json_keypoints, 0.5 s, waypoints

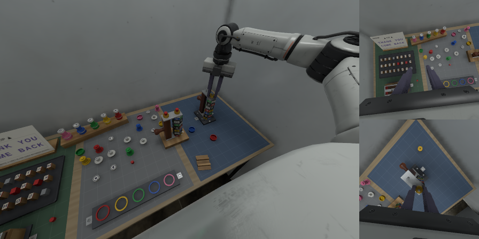R 529 -400 986, 0 1 -100, -79 -61 0, 24. L 429 320 1135, 38 0 -93, 0 -100 0, 49. Base. Head -25 48. Camera 141 -33 1357, 61 -28 -74, -42 -91 0
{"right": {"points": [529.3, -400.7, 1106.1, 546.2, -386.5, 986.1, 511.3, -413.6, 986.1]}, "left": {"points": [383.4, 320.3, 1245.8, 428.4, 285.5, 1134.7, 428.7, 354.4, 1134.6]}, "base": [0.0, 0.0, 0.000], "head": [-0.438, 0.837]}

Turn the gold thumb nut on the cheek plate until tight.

{"right": {"points": [531.4, -401.6, 1106.0, 539.5, -406.4, 985.9, 521.9, -396.5, 986.0]}, "left": {"points": [383.8, 320.3, 1245.9, 428.8, 285.5, 1134.8, 429.0, 354.4, 1134.7]}, "head": [-0.437, 0.837]}
